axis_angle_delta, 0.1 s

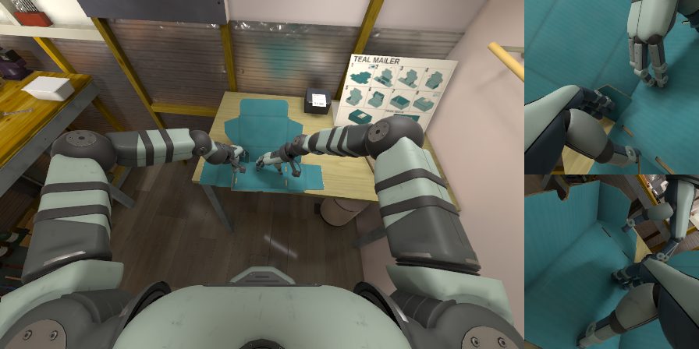R 546 -31 873, 3 3 -100, 19 98 3, 81, tips 12 -9 104, 17 87 105, 3 89 105, -11 88 102. L 561 96 903, 0 -1 -100, -95 32 0, 63, tips 13 -1 104, 18 -76 106, 3 -78 105, -10 -78 102. Base. Head 0 58. Camera 118 1 1524, 53 0 -85, 0 -100 0

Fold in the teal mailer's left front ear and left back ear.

right position: -0.5 -0.4 -1.8; rotation: -0.63 0.72 0.30 1.8; gripper: 7.0; thumb: -0.3 1.6 0.3; index: 0.0 0.0 0.0; middle: 0.2 -1.5 0.3; ring: 0.0 0.0 0.0
left position: 1.3 -1.5 -0.2; rotation: 0.05 0.01 1.00 9.5; gripper: 6.4; thumb: 0.0 0.0 0.0; index: 0.1 -0.1 0.0; middle: 0.0 0.0 0.0; ring: 0.0 0.0 0.0
base: 0.0 0.0 0.0
